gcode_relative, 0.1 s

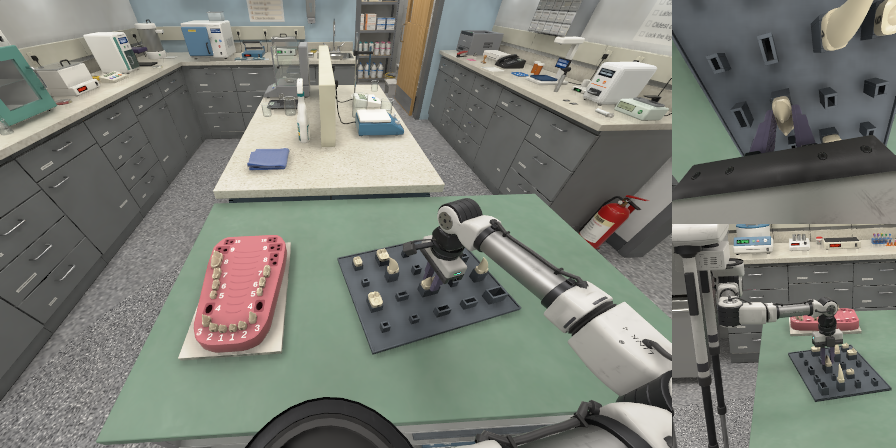R 632 -278 51, 1 0 -100, 98 21 0, 23. Base. Head -3 42. Camera 253 -5 609, 74 -5 -67, -6 -100 0

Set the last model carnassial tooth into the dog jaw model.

G91 G1 X0.0 Y0.0 Z10.5 A0.0 B0.0 C0.0 S0.0
